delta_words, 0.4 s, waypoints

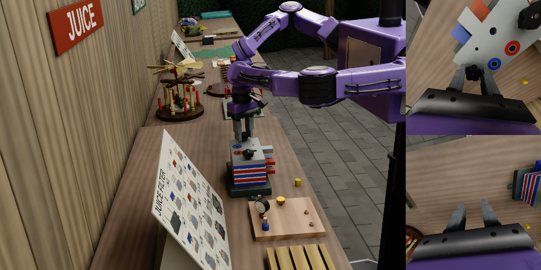R 121 516 1458, -1 100 0, 1 0 -100, 38. L 92 554 1250, 0 100 0, -85 0 -53, 37. Base. Camera 1548, -3 40 92, 100 8 0

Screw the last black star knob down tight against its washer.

R right 0 tipaway 0 L right 0 cw 6 close 37 B500500500
